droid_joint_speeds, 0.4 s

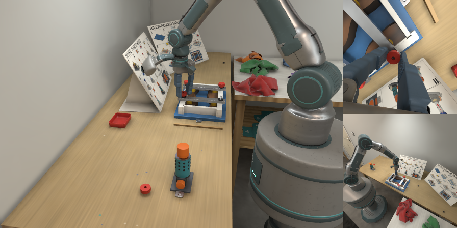R joints 35 33 106 0 41 24, 466 -303 80, -1 1 -100, 86 52 0, 30. Torso joints 165. Base. Camera 355 831 598, 12 -87 -48, -99 -13 0

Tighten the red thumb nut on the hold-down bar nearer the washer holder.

[0.06, 0.03, -0.05, 0.03, 0.01, 2.15, 1.00, 0.000, 0.000, 0.000, 0.000]
